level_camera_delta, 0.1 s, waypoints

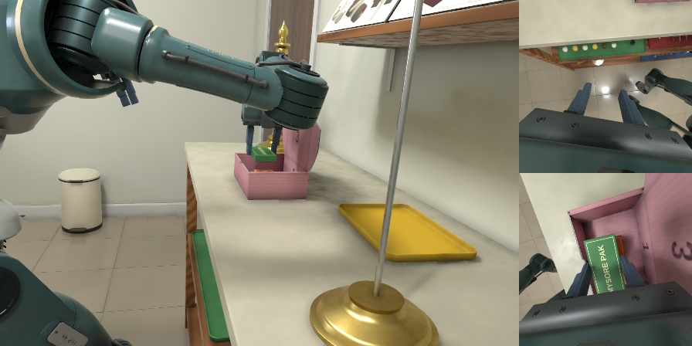R 17 198 980, -5 96 27, 98 1 18, 51. L -363 116 1164, 38 92 -2, -10 2 -100, 49. Base. Camera 1096, 1 25 97, 100 -6 0

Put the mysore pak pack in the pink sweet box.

R514532503500500500498 L500500500500499500500 B500500500
